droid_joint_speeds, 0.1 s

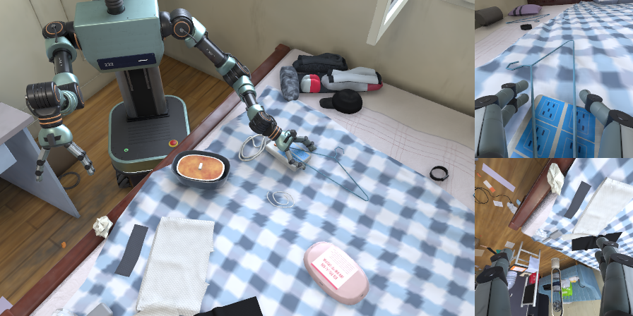R joints 78 -8 60 -5 -109 -86, 737 -168 351, 50 0 -87, 0 100 0, 126, tips 0 -75 146, 12 74 147, -12 74 147. L joints 11 41 84 -12 -61 146, 576 657 38, 49 72 -49, 79 -61 -11, 79, tips 0 49 145, 12 -47 147, -12 -48 146. Torso joints 326. Camera 1536 213 1309, -62 10 -78, 18 98 -1

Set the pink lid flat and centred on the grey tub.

[0.00, 0.00, 0.00, 0.00, 0.00, 0.00, 0.00, 0.000, 0.000, 0.000, 0.000, 0.000, 0.000, 0.000, 0.000, 0.000, -0.04, 0.07, 0.05, 0.06, -0.03, 0.02, 0.37, 0.000, 0.000, 0.000, 0.000, 0.000, 0.000, 0.000, 0.000, 0.000, 0.000]
